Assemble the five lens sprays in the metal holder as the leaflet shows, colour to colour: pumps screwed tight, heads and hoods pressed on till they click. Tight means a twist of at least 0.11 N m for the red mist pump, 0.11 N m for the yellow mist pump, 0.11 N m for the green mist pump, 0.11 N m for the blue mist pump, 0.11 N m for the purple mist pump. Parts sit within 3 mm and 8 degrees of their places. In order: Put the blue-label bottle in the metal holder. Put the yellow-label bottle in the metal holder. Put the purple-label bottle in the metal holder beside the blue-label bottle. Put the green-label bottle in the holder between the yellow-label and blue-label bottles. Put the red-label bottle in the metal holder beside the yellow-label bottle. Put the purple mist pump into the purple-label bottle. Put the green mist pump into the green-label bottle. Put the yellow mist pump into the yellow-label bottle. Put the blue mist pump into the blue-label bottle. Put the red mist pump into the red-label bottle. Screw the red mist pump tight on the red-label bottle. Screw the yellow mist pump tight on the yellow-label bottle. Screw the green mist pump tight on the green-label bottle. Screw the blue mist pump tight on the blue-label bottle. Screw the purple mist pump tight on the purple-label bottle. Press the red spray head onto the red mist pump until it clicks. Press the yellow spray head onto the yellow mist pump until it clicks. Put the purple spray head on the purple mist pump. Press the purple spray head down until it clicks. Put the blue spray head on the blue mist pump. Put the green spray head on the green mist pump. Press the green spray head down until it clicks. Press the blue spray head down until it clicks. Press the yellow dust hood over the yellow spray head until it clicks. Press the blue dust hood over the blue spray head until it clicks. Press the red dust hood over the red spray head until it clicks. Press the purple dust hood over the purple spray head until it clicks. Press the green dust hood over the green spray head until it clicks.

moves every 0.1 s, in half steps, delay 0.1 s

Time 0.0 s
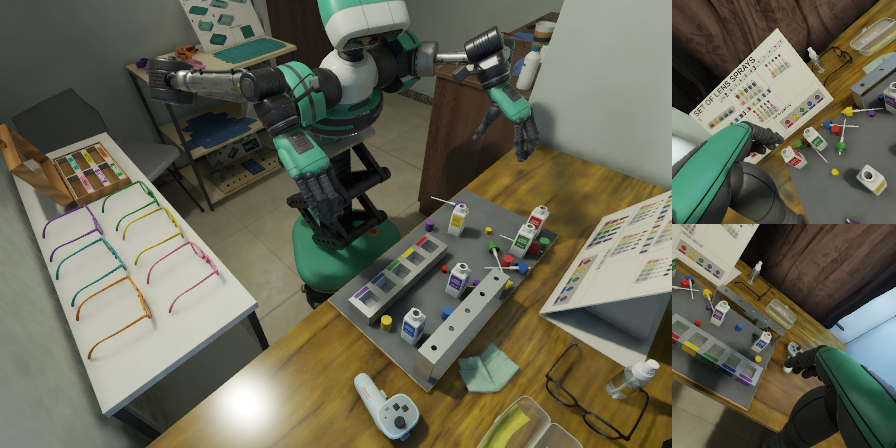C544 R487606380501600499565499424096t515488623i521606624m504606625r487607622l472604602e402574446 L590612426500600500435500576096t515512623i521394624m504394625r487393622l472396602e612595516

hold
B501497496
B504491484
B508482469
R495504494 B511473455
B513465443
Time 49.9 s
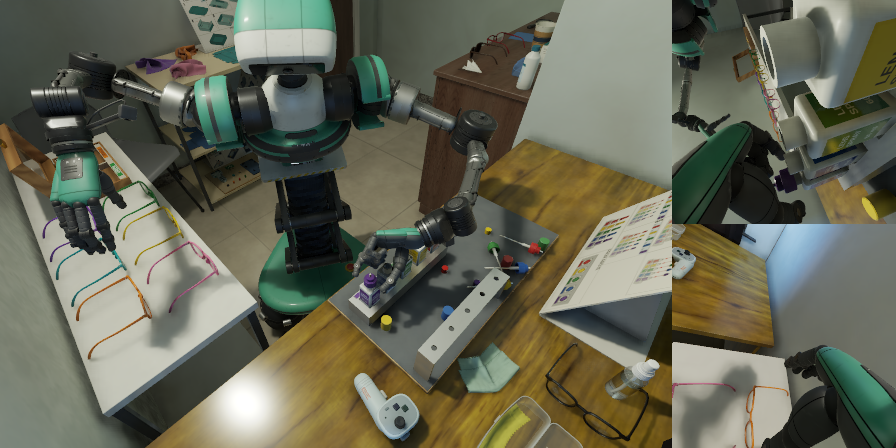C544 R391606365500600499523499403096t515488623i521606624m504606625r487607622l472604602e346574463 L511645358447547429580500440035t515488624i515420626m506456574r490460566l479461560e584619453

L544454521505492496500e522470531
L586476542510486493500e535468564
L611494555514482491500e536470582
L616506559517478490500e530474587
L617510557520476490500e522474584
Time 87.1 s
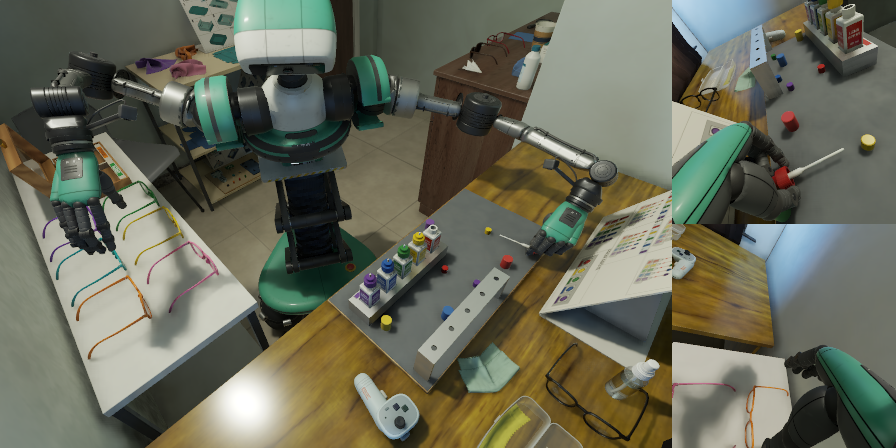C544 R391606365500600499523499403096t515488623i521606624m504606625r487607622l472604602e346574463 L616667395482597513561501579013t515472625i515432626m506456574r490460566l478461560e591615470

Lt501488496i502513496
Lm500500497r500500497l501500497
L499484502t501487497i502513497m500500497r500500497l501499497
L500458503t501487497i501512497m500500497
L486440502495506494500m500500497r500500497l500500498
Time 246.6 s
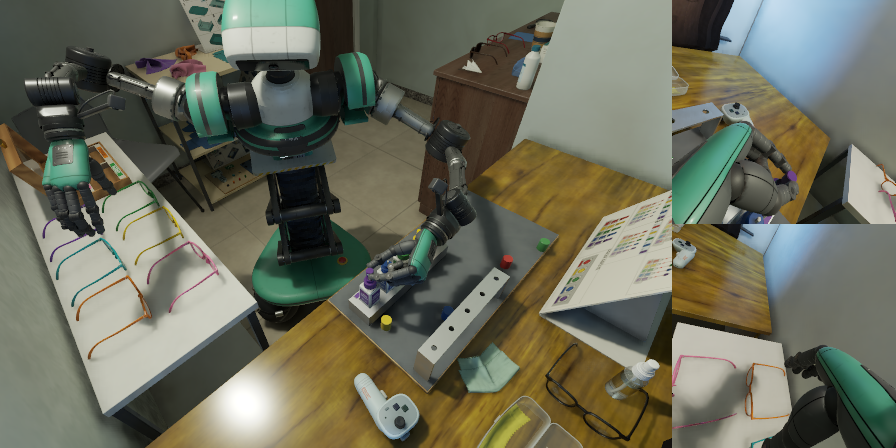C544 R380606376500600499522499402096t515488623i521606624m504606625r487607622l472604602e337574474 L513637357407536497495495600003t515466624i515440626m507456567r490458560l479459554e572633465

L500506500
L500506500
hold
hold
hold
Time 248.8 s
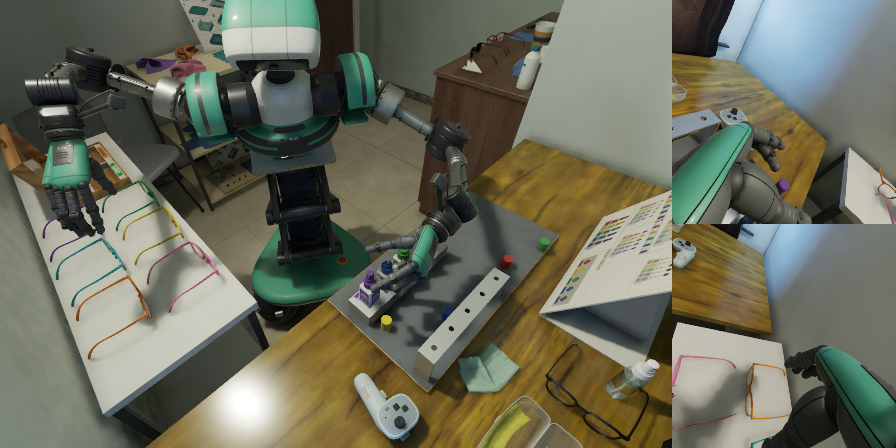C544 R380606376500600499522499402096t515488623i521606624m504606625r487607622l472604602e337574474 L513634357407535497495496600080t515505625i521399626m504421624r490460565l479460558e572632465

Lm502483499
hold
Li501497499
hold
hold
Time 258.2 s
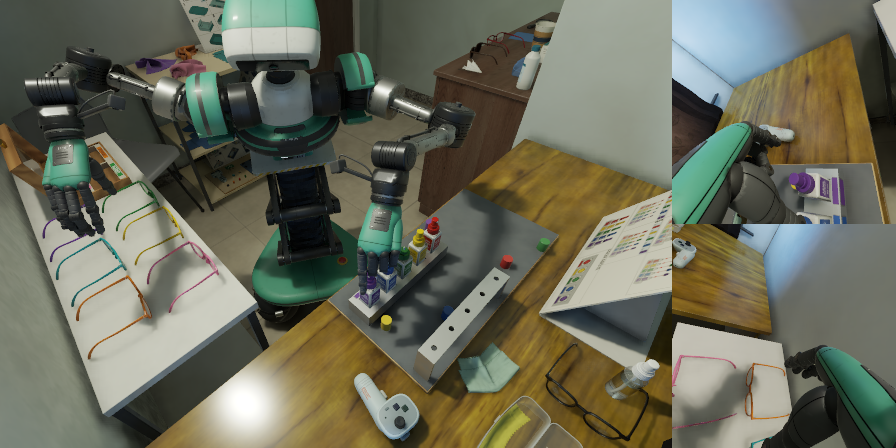C544 R380606376500600499522499402096t515488623i521606624m504606625r487607622l472604602e337575474 L511634358500600500529500596071t515512623i515396624m506456576r490460566l478461560e566609447

Lm500500499
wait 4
L528500503502480504500t500493502i500503501
L557500507503456510500t500487501i500508501
L582504511502430514500t500485501i500512501
L589510511500412517500t500489500i500509500e528498539
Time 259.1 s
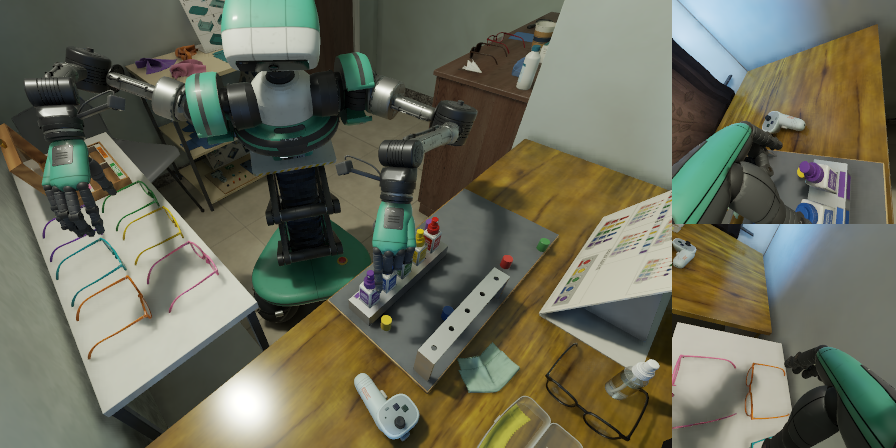C544 R380606376500600499522499402096t515488623i521606624m504606625r487607622l472604602e337575474 L518634358495600500509500600058t515502625i515403626m506456574r490460566l478461560e569610449

L589514511496402519500t500490500i500505499e523498532
L580512513492400517500t500488500i500507499e515502524
L573514512491398516500t500488500i500509500e507506510
L570512513488398513500t500491500i500510500
L568516513484398511500t500498500i500509500
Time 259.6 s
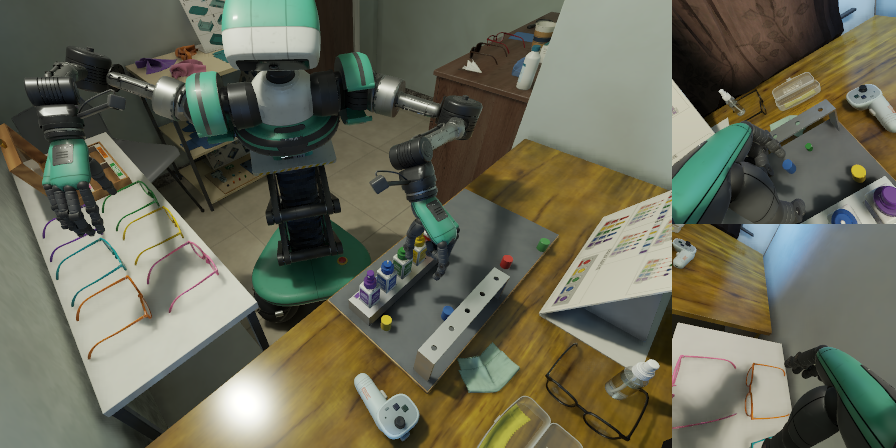C544 R380606376500600499522499402096t515488623i521606624m504606625r487607622l472604602e337574474 L539638361483597484428499570033t515485625i515417626m506456574r490460566l478461560e574610457

L564516511482400507500t500499500i500504500
L559522511482400504500t500501500i500502500e480512473
L553530509482402501500t500493499i500507499m500500499r500500499l501500499e474516468
L548542509481402496500t500499500i500503500m500501500r500501500l501500500e464524458
L545556506483406492500t500493499i500508499m500500499r500500499l500500499e457524453
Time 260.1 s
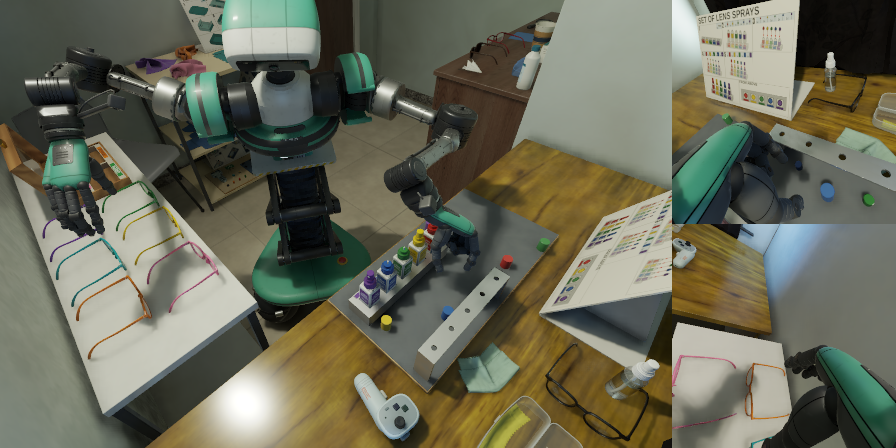C544 R380606376500600499522499402096t515488623i521606624m504606625r487607622l472604602e337575474 L556643363503592460401498487024t515480624i515427625m506456574r490460566l479461559e571614453

L539570502486418492500t500502500i500498500m500500501r500500501l500500501e456514455
L532574497489434492500e457508458
L524564491494460495500e467508470
L517548488
L510524490500498500500
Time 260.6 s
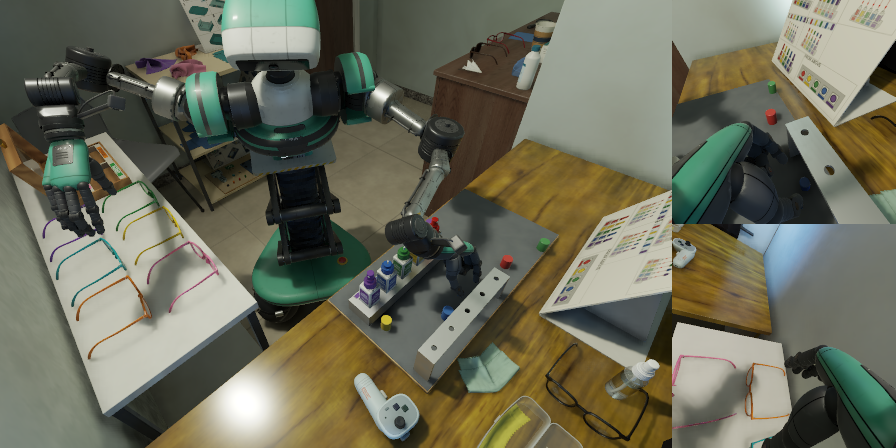C544 R380606376500600499522499402096t515488623i521606624m504606625r487607622l472604602e337574474 L566660362531587462424499435025t515481624i515426625m506457574r490460566l479461560e561618443

hold
hold
hold
L504510495t500497500i499502500
L507520490497500500500t500495500i499505500
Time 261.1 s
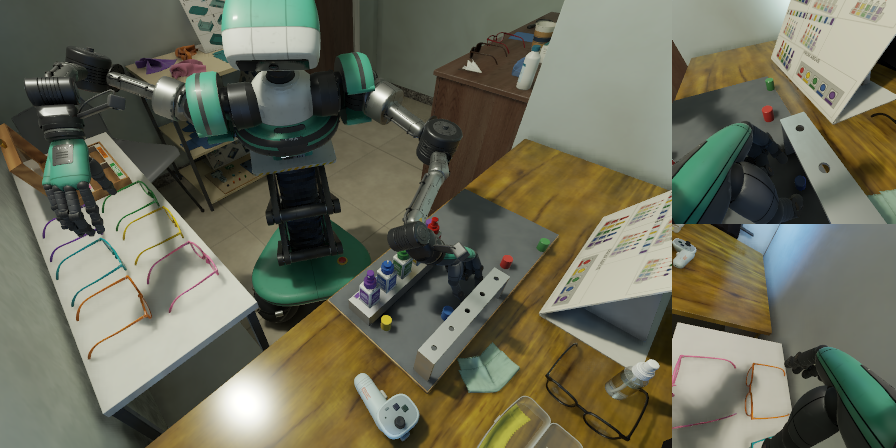C544 R380606376500600499522499402096t515488623i521606624m504606625r487607622l472604602e337574474 L567662361531587462424499435025t515481624i515425625m506457575r490460567l479461560e559619442

L508526489t500495500i500505500
L507522490t500496500i500505500
L506516492t500497500i500505500
L504510495t500497500i500505500
Lt500496500i500505500
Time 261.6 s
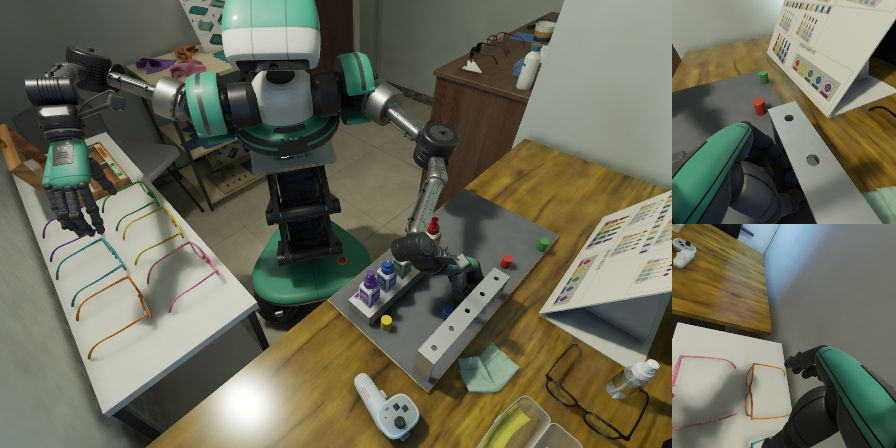C544 R380606376500600499522499402096t515488623i521606624m504606625r487607622l472604602e337574474 L569668358531587461424498435015t515475624i515433625m506457574r490460567l479461560e558621441

Lt500496500i500505500
Lt500496500i501505500
Lt500496500i501506500
Lt500496500i501506500
L499496502t500496500i500506500
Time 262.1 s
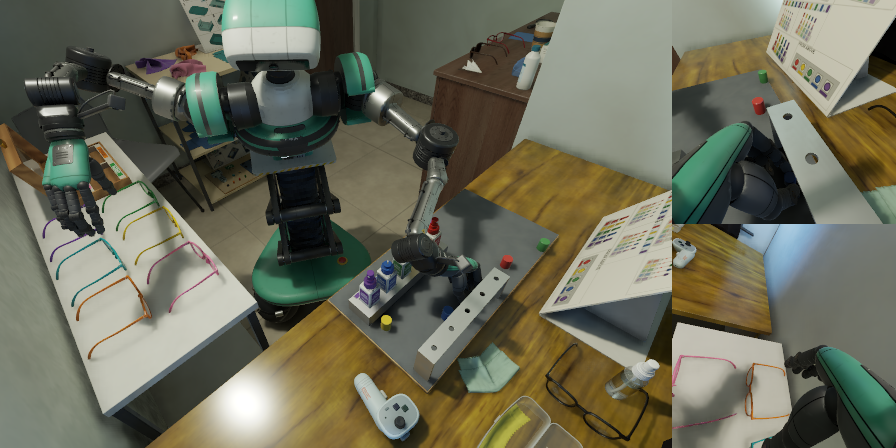C544 R380606376500600499522499402096t515488623i521606624m504606625r487607622l472604602e337574474 L569668358531587461424498435006t515469624i516440626m506457574r490460567l479461560e557621441

L493478510t500498499i500503498r500500499l500500499
L485452516500504500500t500493498i501507497m500500497r500500497l500500498
L470422520500522500500t501491497i502508496l501500497
L458404519500544500500i501508498m500500497r500500497e548458536
L442406517500566500500m500500497r500500497l501499497e554456548
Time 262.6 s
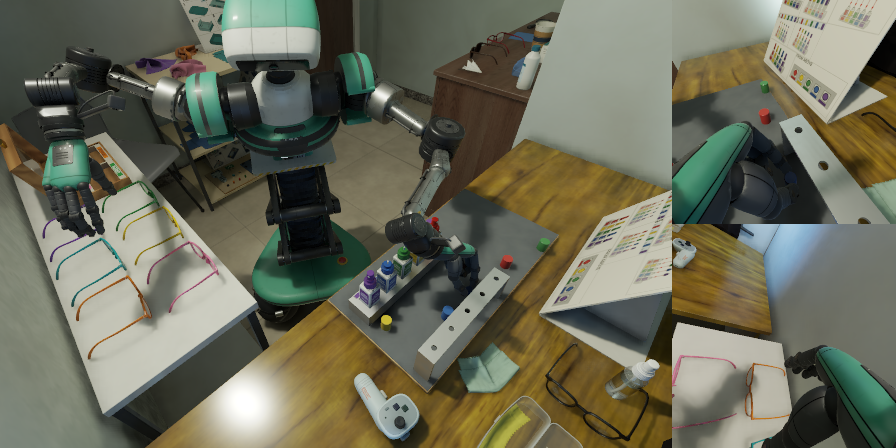C544 R380606376500600499522499402096t515488623i521606624m504606625r487607622l472604602e337575474 L564657361527586457417498444004t515468624i516442625m506456572r490460564l479461558e561619443

L429420515500580500500m500500497r500500497e551464553
L419436512501588498500m500500497r500500497l500500498e545474553
L412448511501590498500m500500497r500500497l500500498e537480550
L404456511502588501500e531484546
L402460511502584501500m500500497r500499497l500499498e522486537
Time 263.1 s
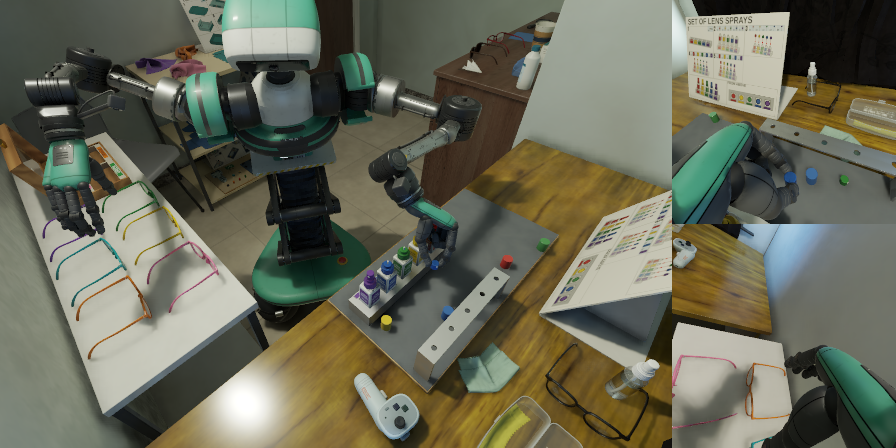C544 R380606376500600499522499402096t515488623i521606624m504606625r487607622l472604602e337575474 L543639364493586450401500514004t515468624i516442626m506456567r490460559l479460554e574610456

L406470512500572500500e512492521
L417482508499554502500m500500497l500499498e504496508
L442502504499534502500
L469516502499518502500m500499498r499499499l500499499
L489516502
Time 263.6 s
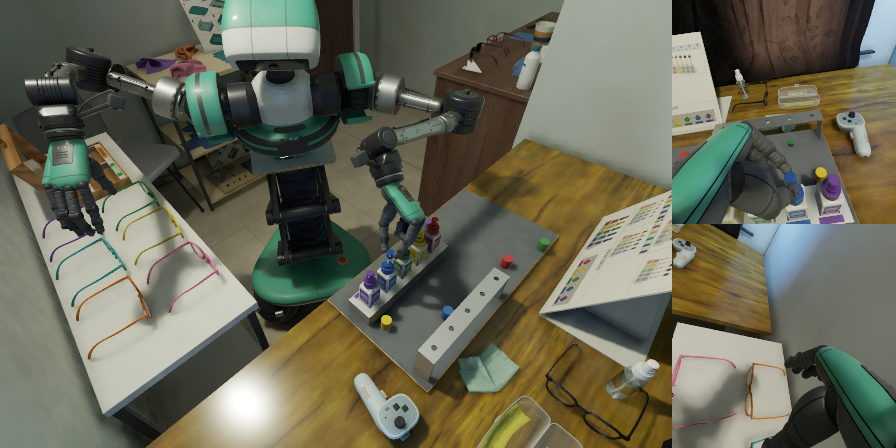C544 R380606376500600499522499402096t515488623i521606624m504606625r487607622l472604602e337574474 L522634367470586459419500559004t515468624i516442626m506456564r490459557l478459551e576608461

L497506500
Lr500498499
hold
L500500500
L503504500497500500500
L506508499
L504508501497500500500
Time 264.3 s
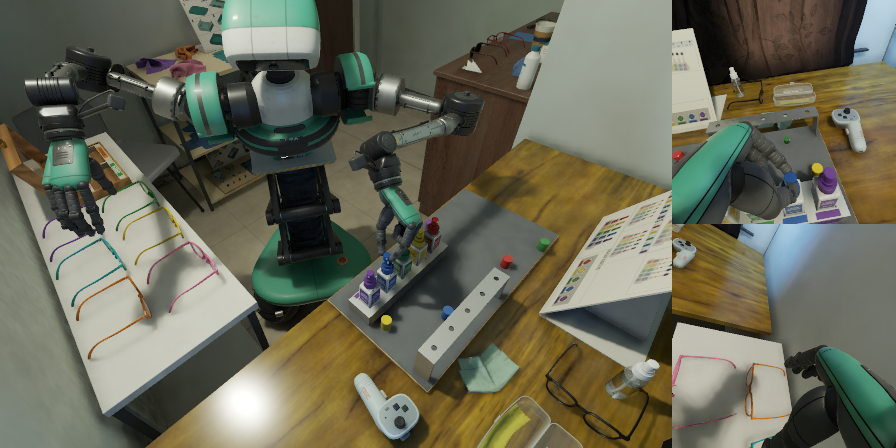C544 R380606376500600499522499402096t515488623i521606624m504606625r487607622l472604602e337574474 L521636367469586459420500560005t515468624i516442626m506455563r490457556l478458551e576609461

L502506501
L500506500
L500506500
L500504500
hold
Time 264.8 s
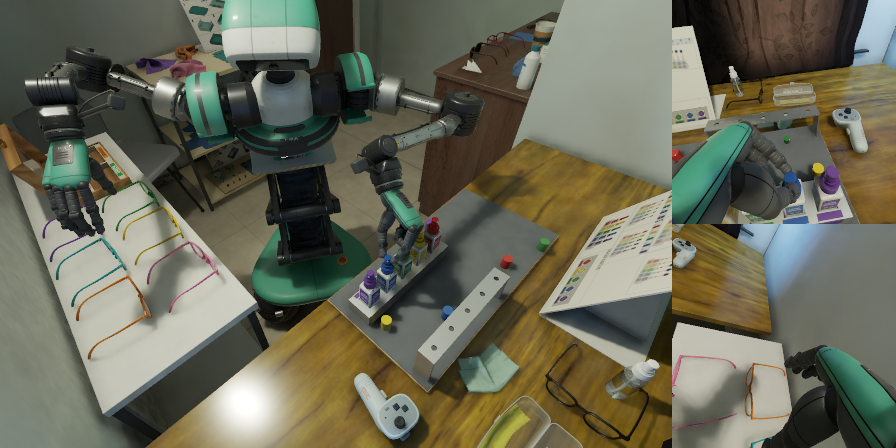C544 R380606376500600499522499402096t515488623i521606624m504606625r487607622l472604602e337574474 L522638367469585458420501560005t515468624i516442626m506455563r490457556l478458551e577610462

hold
Lt500491498i502511496
L500504500t501484495i503517493m500500501r500500501
L500508500t502481493i504520491
L499510502t502479493m500500499
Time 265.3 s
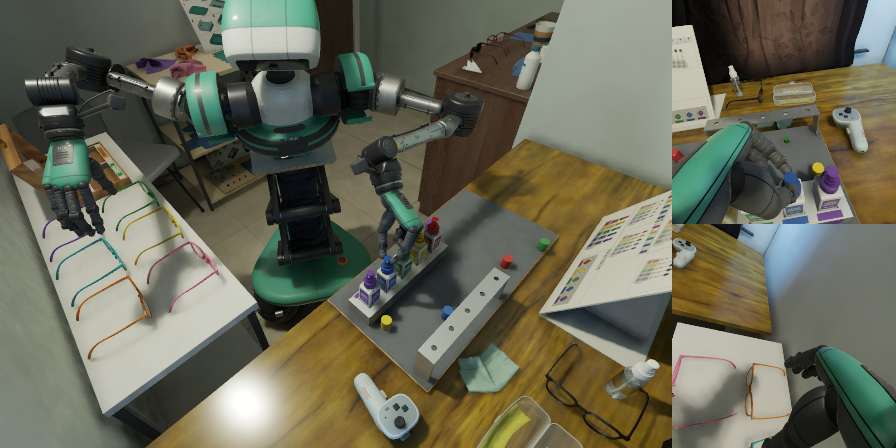C544 R380606376500600499522499402096t515488623i521606624m504606625r487607622l472604602e337574474 L522639367469585458420501560004t515468624i516443625m507455564r490457556l478458551e577610462

L499512502t502480493m500500499
L500514500i498519491r500500499
L501516498t504482494i497520491
L502516501
L502516501
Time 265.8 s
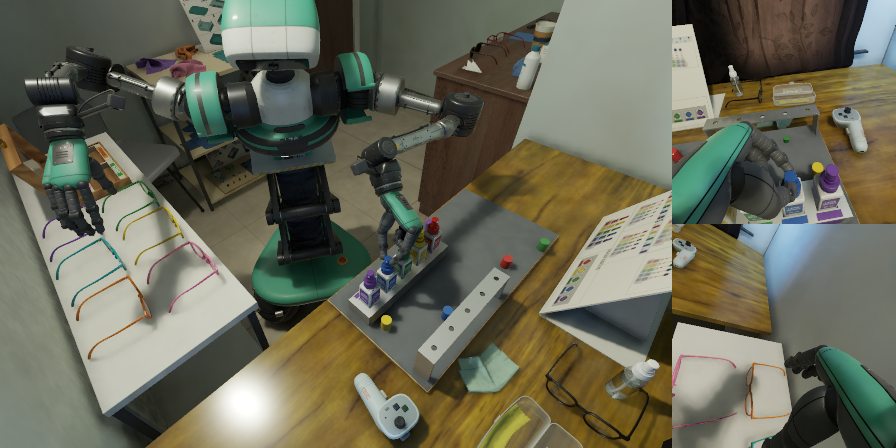C544 R380606377500600499522499402096t515488623i521606624m504606625r487607622l472604602e337574474 L522640367469585457420501560002t514466623i523444625m507455563r490457556l478458551e577611463

Lt505482494i494520491
Lt509483494i492520490
Lt512484495i495521490
Li500520491
Lt504485495i501515494
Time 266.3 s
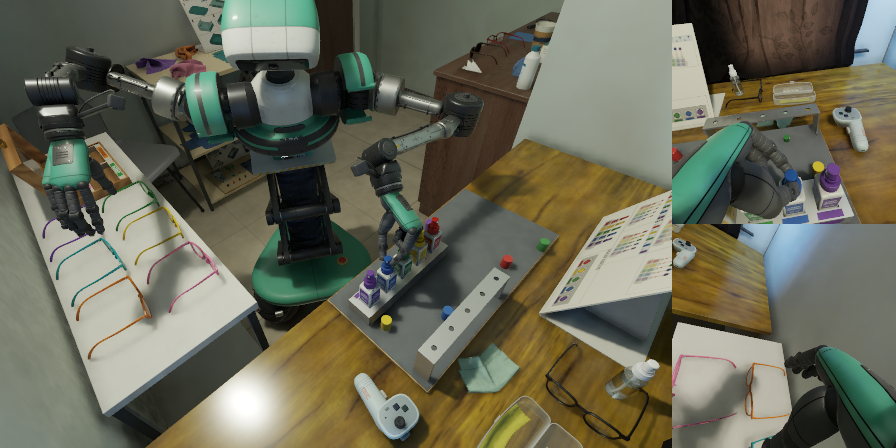C544 R380606377500600499522499402096t515488623i521606624m504606625r487607622l472604602e337574474 L522640367469585457420501560003t518467624i516443625m507455563r490457556l478458551e577611463

L497506500t497494498i502505499
L497502500t494500500i502499501
L498500499t494500499i501498500
L500494500t497501500i501498500
L500470500t499502500i500498500
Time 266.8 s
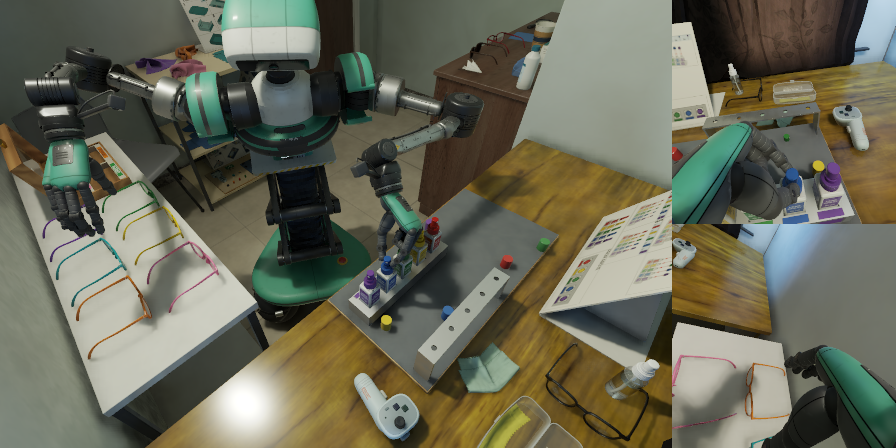C544 R380606376500600499522499402096t515488623i521606624m504606625r487607622l472604602e337575474 L522640367469585458420501560006t516469624i517441626m507455563r490457556l478458551e577611463

L500448503t500505500i500493500m500500502r500501501l500501501
L500444500t500508500i499490500m500501506r500501502
L500454500499500502500t500505500i498492499m500502507r500502506l501502505e500480497
L500472500m500501507r500501504l501501504
L502490501500500500500m500500505r500502504l501502504
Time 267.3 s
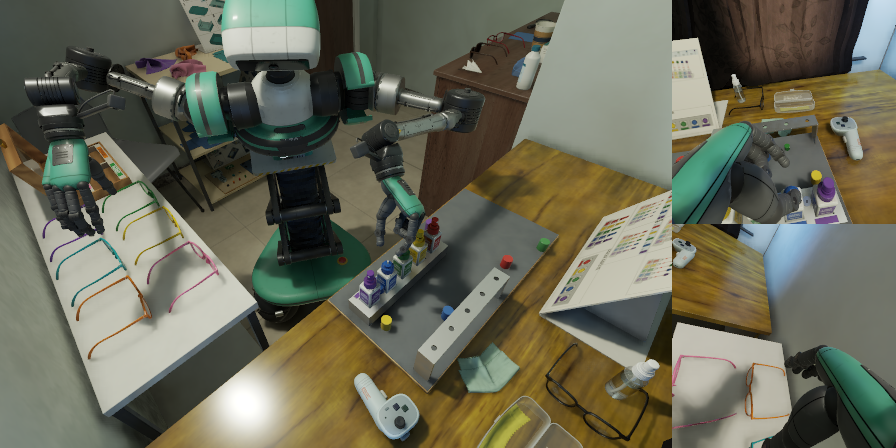C544 R380606376500600499522499402096t515488623i521606624m504606625r487607622l472604602e337574474 L522629367469585457420501560017t515476624i516431625m507457569r490459560l478460554e577608462

Lm500500504r500502503l501501503
Lr500501503
hold
Li499500500r500499502l500500501
Li502492501r500500501
Li502491501
Li503491501
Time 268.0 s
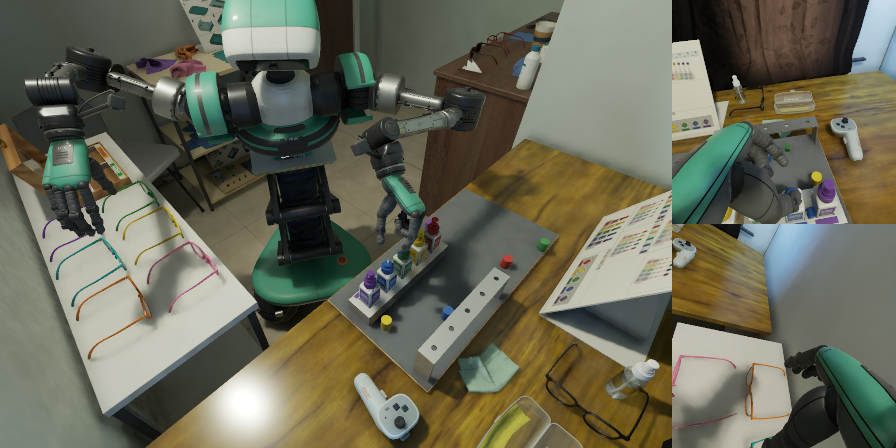C544 R380606376500600499522499402096t515488623i521606624m504606625r487607622l472604602e337574474 L522629367469585458420501561019t515476624i516428625m507457574r490460565l479462559e577607462

Li503491500
Li504491500
Li504491500
Li503491499
Li501491499
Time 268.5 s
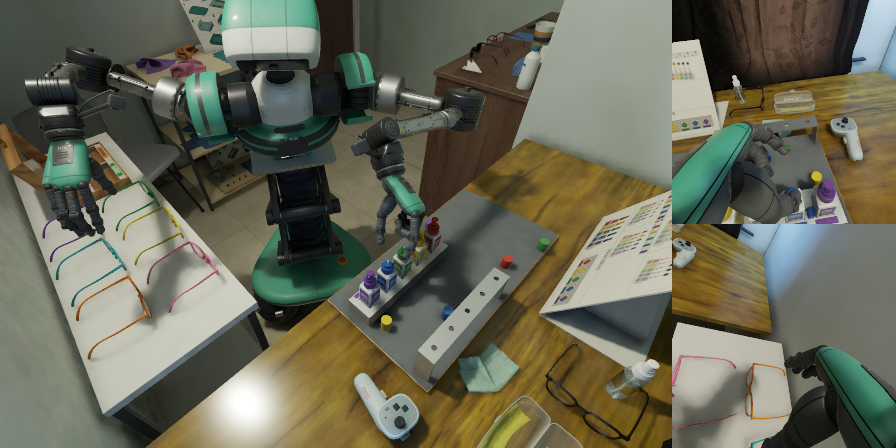C544 R380606376500600499522499402096t515488623i521606624m504606625r487607622l472604602e337574474 L522629367469585458420501561026t515476624i521413626m507457574r490461565l479462559e577607462

Li500491498
Li500491498
Li501491498
Li501491497
Li501491497
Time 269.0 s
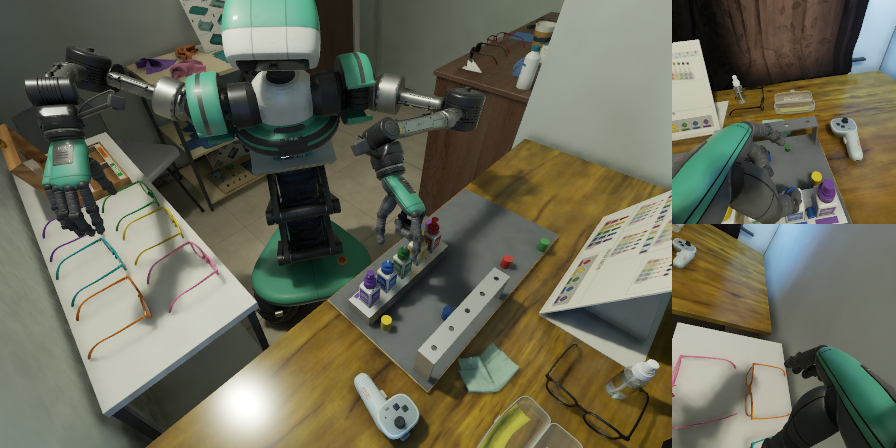C544 R380606376500600499522499402096t515488623i521606624m504606625r487607622l472604602e337574474 L522629367469585458420501561034t515476624i523398624m507457574r490461565l479462559e577607462

L492494507501502498500i501491497
L477486520506502499500i501491496
L454494538514506495500i501492496
L430518557524510491500i501492496
L413542570535514486500i501492495e468492449
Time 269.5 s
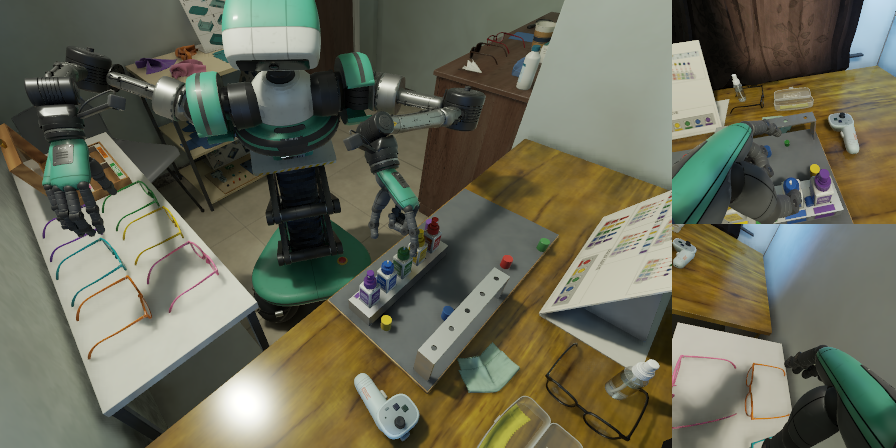C544 R380606376500600499522499402096t515488623i521606624m504606625r487607622l472604602e337574474 L517628372469587462422499562041t515476624i524383618m507457574r490461565l479462559e576606460

L409556572542516484500i500492495e457494438
L413568567544518481500i500492495e447502433
L419582562544518481500i500492494e443502435
L437590548538516483500i501493494e451498449
L461590528527512488500i501493494e464508465
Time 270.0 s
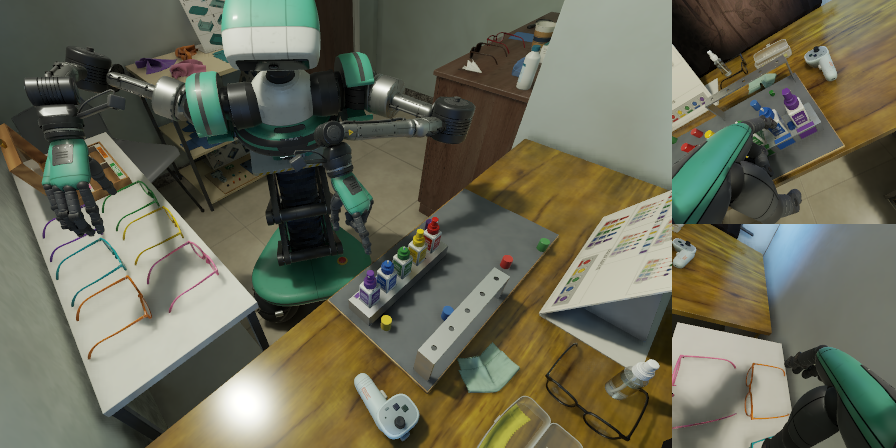C544 R380606376500600499522499402096t515488623i521606624m504606625r487607622l472604602e337574474 L496644390480598499430487570047t515476624i525370610m507457574r490461565l479462559e564605444

L488574506518506493500i501493494
L511552488i501493493
L518528483i501494494
L510512490i500495495
hold
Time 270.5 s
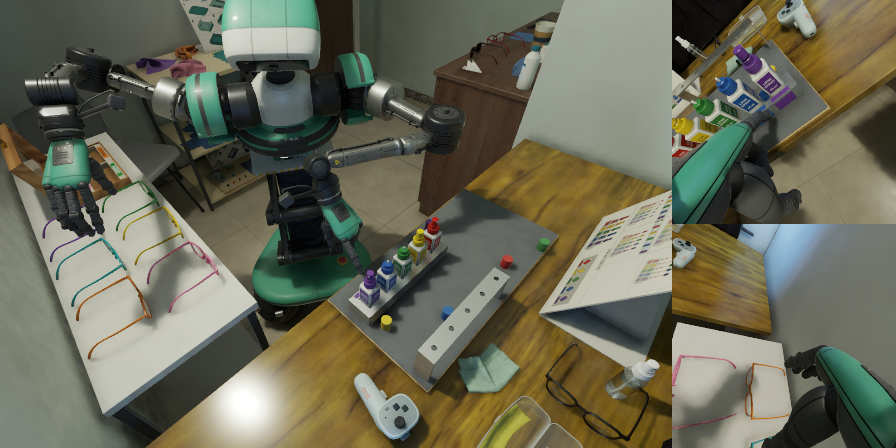C544 R380606376500600499522499402096t515488623i521606624m504606625r487607622l472604602e337575474 L493660392487598514433481572053t515476624i527359600m507457574r490461565l479462559e560609440

L500498500
Li500499499
L505502496496504499500
L511512488490506497500i501499498
L516516482490506497500i501498497
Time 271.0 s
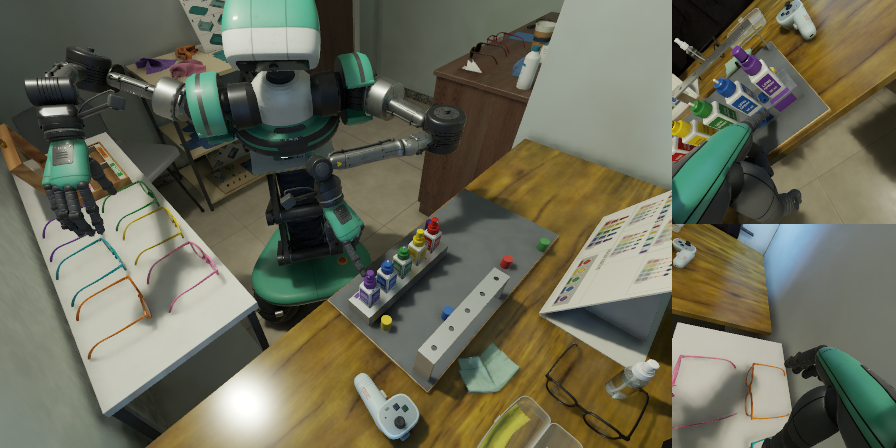C544 R380606376500600499522499402096t515488623i521606624m504606625r487607622l472604602e337575474 L494661391487598512434483573055t515476624i527355596m507457574r490461565l479462559e560609441

L517512480
L516504482
L513502482
L512500487
L511500488
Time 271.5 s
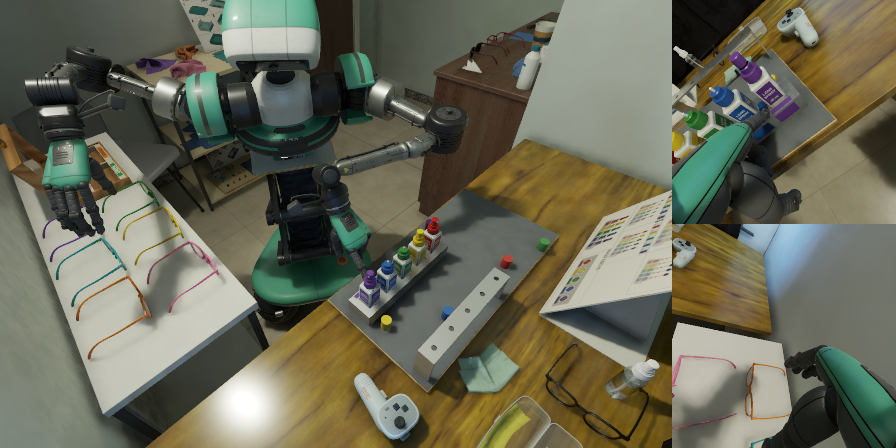C544 R380606376500600499522499402096t515488623i521606624m504606625r487607622l472604602e337575474 L498664386488599509435486575055t515476624i527355596m507457574r490461565l479462559e562610443

L511498488
L511500488
L510500490
L510500490
L510498490498500499500i500497496
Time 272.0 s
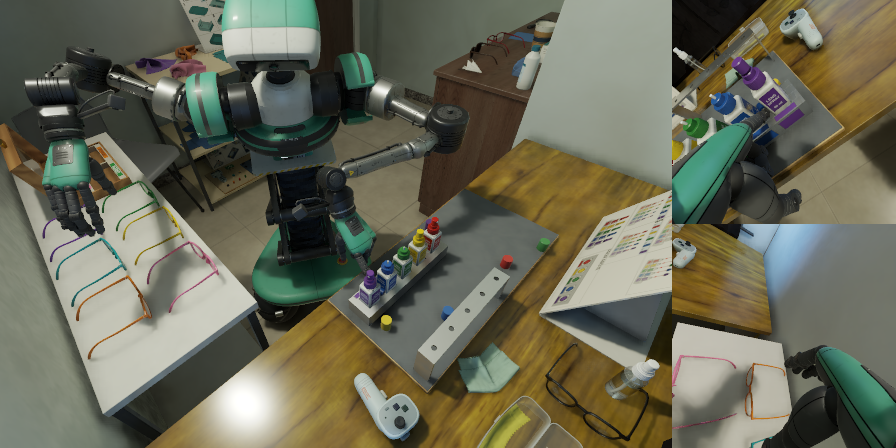C544 R380606376500600499522499402096t515488623i521606624m504606625r487607622l472604602e337575474 L500664383488599509435486575055t515476624i527355596m507457574r490461565l479462559e563610443

L509498492
L505500494i500498498
L502500497
Li500501502
Li500502503
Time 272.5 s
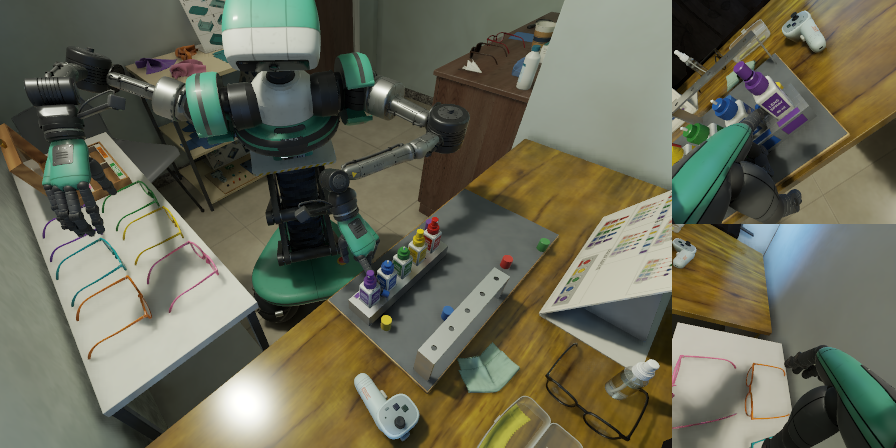C544 R380606376500600499522499402096t515488623i521606624m504606625r487607622l472604602e337575474 L502664381489599508435487575056t515476624i527353593m507457574r490461565l479462559e563610444

Li500501502
Li500499499
hold
hold
hold
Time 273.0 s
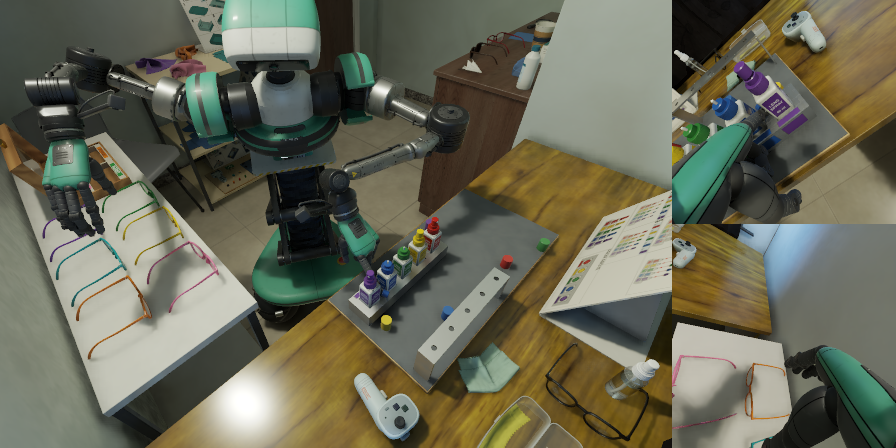C544 R380606376500600499522499402096t515488623i521606624m504606625r487607622l472604602e337575474 L502664381489599508435487575056t515476624i527354593m507457574r490461565l479462559e563610444

hold
hold
L498500503
L497502508
L498504506
L502504504
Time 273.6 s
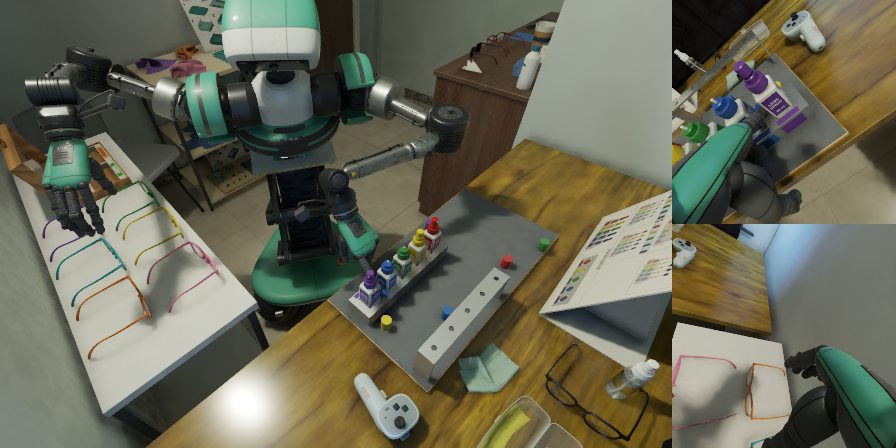C544 R380606376500600499522499402096t515488623i521606624m504606625r487607622l472604602e337575474 L502664382489599508435487575056t515476624i527353593m507457574r490461565l479462559e563610444

L503502500e502492501
L504500498500502500500
L504498495
L505500496
hold
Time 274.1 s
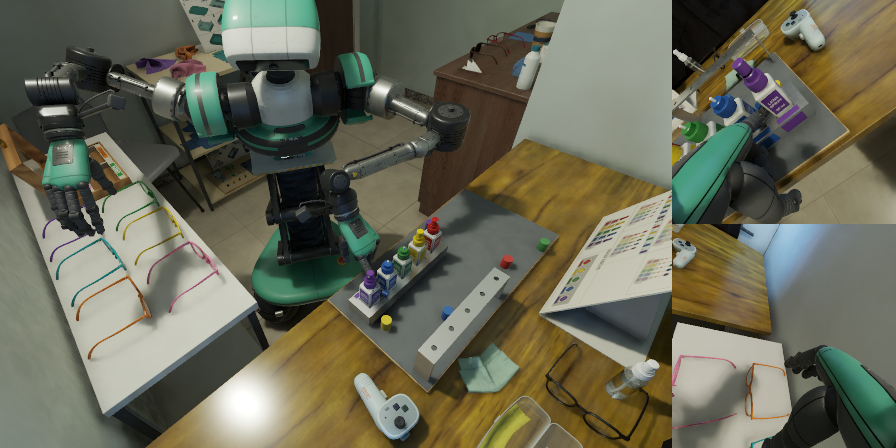C544 R380606376500600499522499402096t515488623i521606624m504606625r487607622l472604602e337574474 L502665382489599508436487576056t515476624i527353593m507457574r490461565l479462559e564609444

hold
L501498498
hold
hold
hold
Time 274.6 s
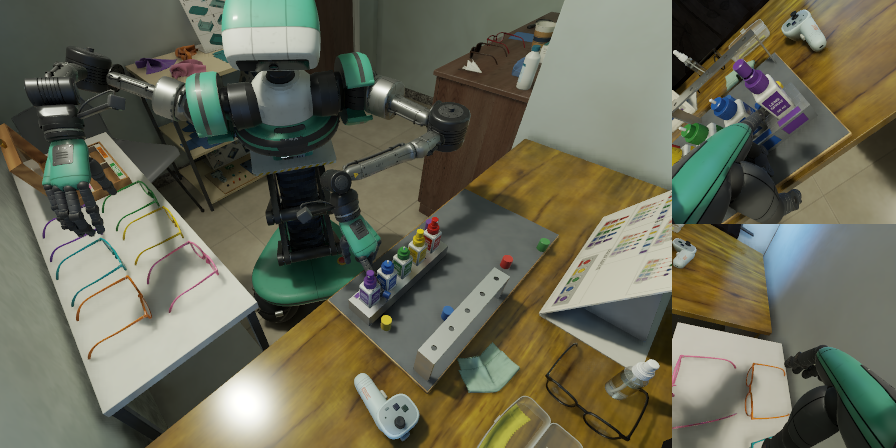C544 R380606376500600499522499402096t515488623i521606624m504606625r487607622l472604602e337575474 L503664381489599508436487576056t515476624i527353593m507457574r490461565l479462559e564609444

L502498501
hold
L504498498
L505500496
hold
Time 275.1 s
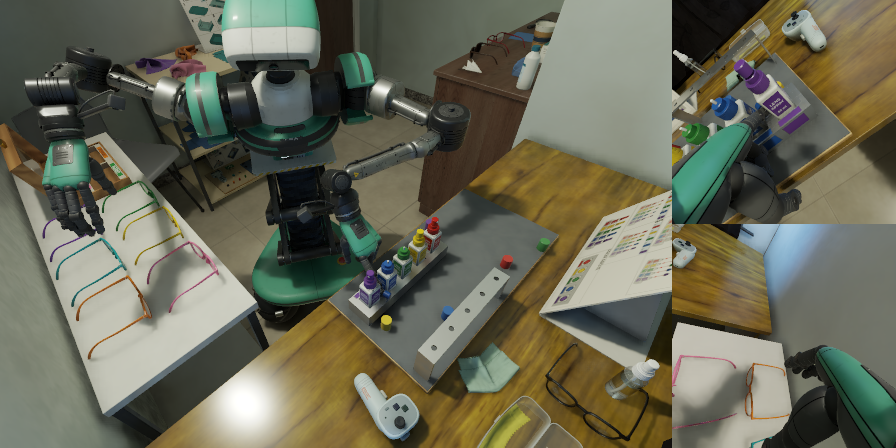C544 R380606376500600499522499402096t515488623i521606624m504606625r487607622l472604602e337575474 L503664381489599508436487576056t515476624i527353593m507457574r490461565l479462559e564609444

hold
hold
hold
hold
hold
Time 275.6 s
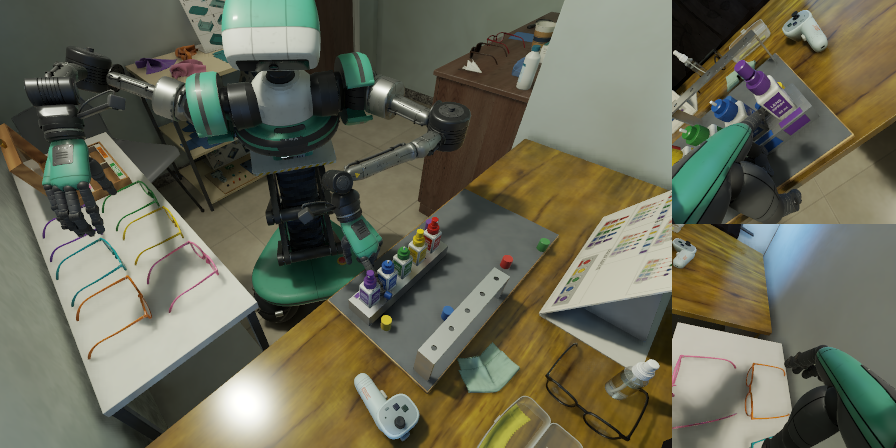C544 R380606376500600499522499402096t515488623i521606624m504606625r487607622l472604602e337575474 L504664381489599508436487576056t515476624i527353593m507457574r490461565l479462559e564609444

L495496504
L488492509
L480484520
L473478530
L465466536
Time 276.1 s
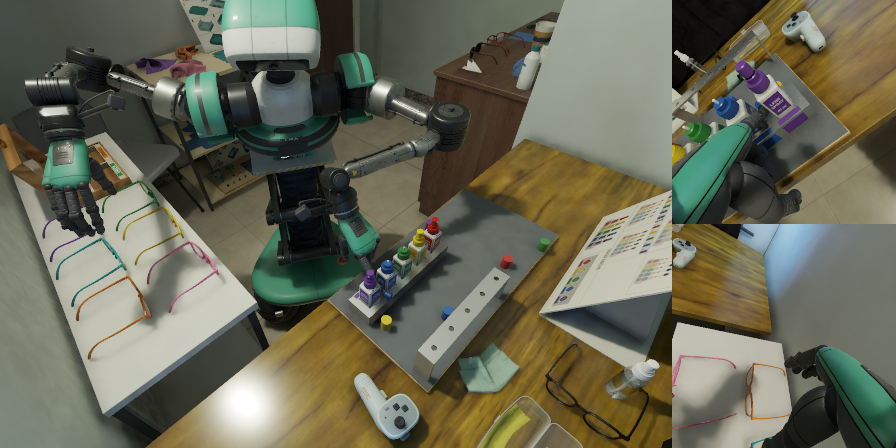C544 R380606376500600499522499402096t515488623i521606624m504606625r487607622l472604602e337575474 L502663383489599508436487576056t515476624i527353593m507457574r490461565l479462559e564609444

L462454541500502500500
L464448538
L472450531
L484470518
L495490506
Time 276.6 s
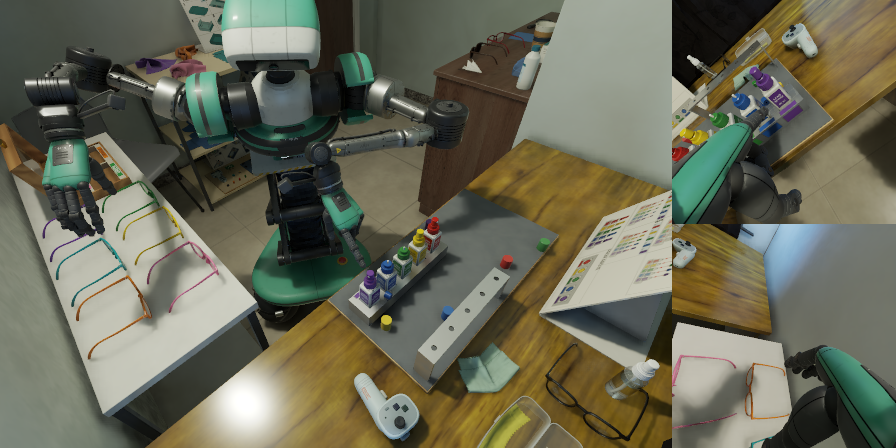C544 R380606376500600499522499402096t515488623i521606624m504606625r487607622l472604602e337574474 L493652392489599507436487576056t515476624i527353593m507457574r490461565l479462559e561605441

L500498500
Le500492500
hold
hold
hold
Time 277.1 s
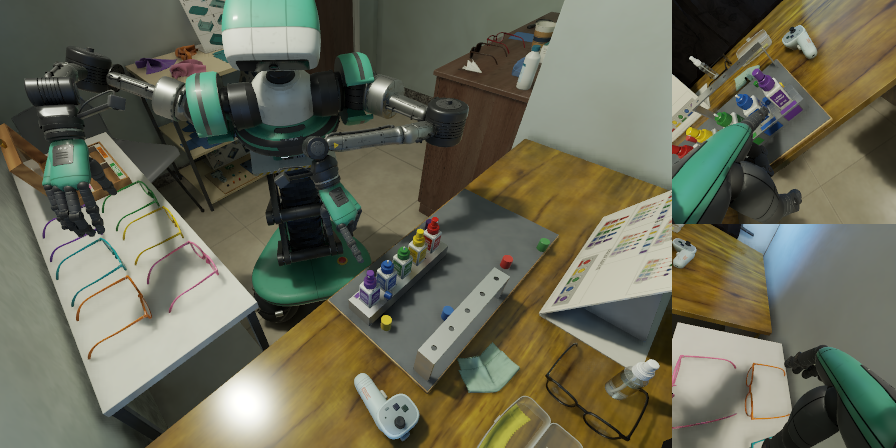C544 R380606376500600499522499402096t515488623i521606624m504606625r487607622l472604602e337575474 L492650393489599508437487576056t515476624i527353593m507457574r490461565l479462559e561604441

B505496500
B511492500
B514490500
B510493500
hold
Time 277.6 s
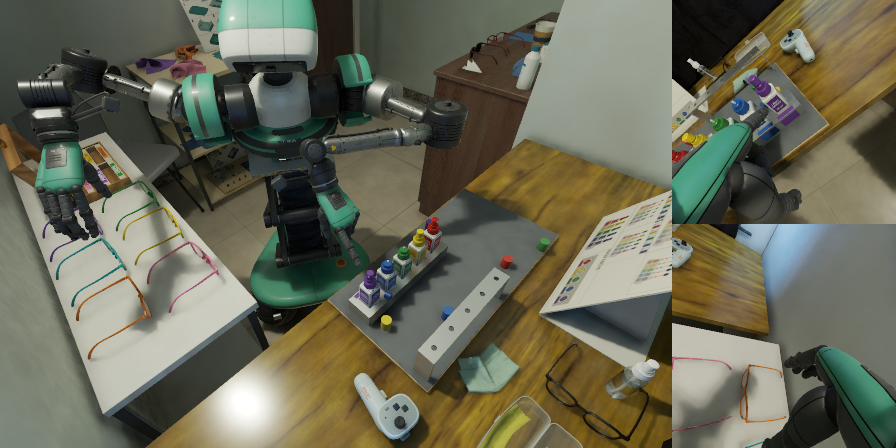C544 R378606372500600499522499402096t515488623i521606624m504606625r487607622l472604602e335574470 L490650389489599508437487576056t515476624i527353593m507457574r490461565l479462559e559604437

hold
hold
hold
hold
hold
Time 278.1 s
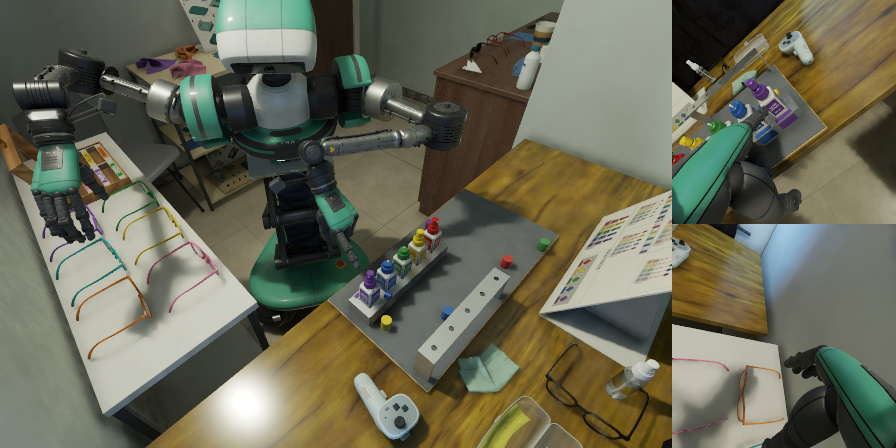C544 R378606372500600499522499402096t515488623i521606624m504606625r487607622l472604602e335574469 L490650388489599508437487576056t515476624i527353593m507457574r490461565l479462559e559604436

hold
hold
hold
hold
L504468495499506502500t500498500i494514515r500499501l500499501
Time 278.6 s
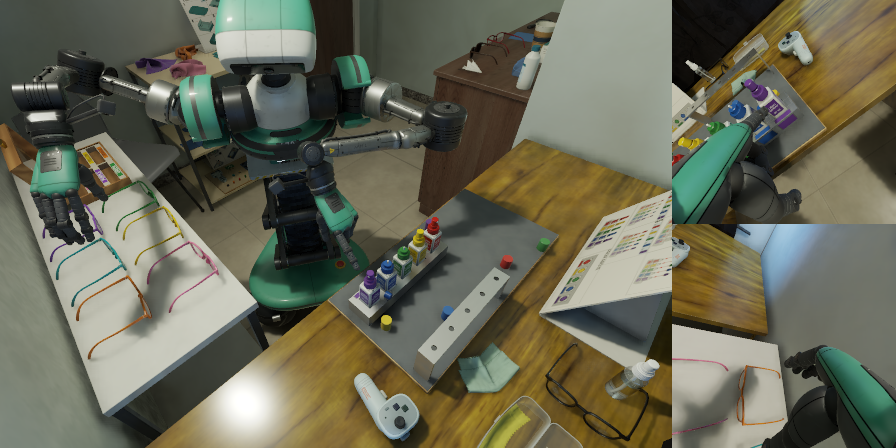C544 R378606371500600499522499402096t515488623i521606624m504606625r487607622l472604602e335574469 L490650388489599508437487576056t515476624i527353593m507457574r490461565l479462559e558604436

L508432493496514502500i488549532
L514396491492526507500i489549528
L518374486490536510500i495538514e531456538
L524360481489544512500i499521502
L529364474489552514500i500514500
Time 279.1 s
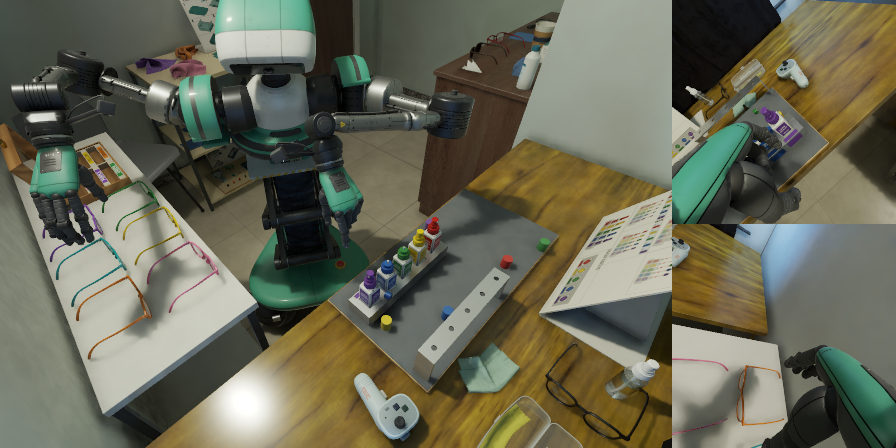C544 R378606371500600499522499402096t515488623i521606624m504606625r487607622l472604602e335574469 L492631386486599505451488586028t515474624i515404625m507457574r490460566l479461560e563597441

L553394452490560520500i500512500
L579430427490566523500i500513500
L600472410492566524500i500512500
L603510405494566525500t500502500i500505500
L585562419496564525500t500495499i500503500m500500499r500500499l500500499
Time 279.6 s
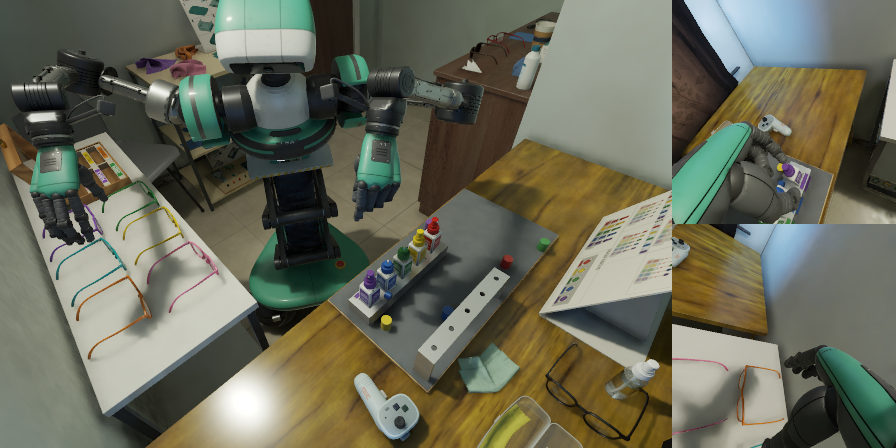C544 R378606371500600499522499402096t515488623i521606624m504606625r487607622l472604602e335574469 L507607372473596508505493600017t515474624i515427625m507457574r490460566l479461560e571598450

L561606438499562524500t500500501m500499500r499500500l501500500
L538636459502556521500i500504500l501500500e474560468
L525642474502548517500t500498499i500505499e468554466
L516632482503538512500t501487496i501513497m500500497r500500497l500500498e465548466
L511614488503528510500t500500499i500499500m499500500r501500500l500501500e462540467
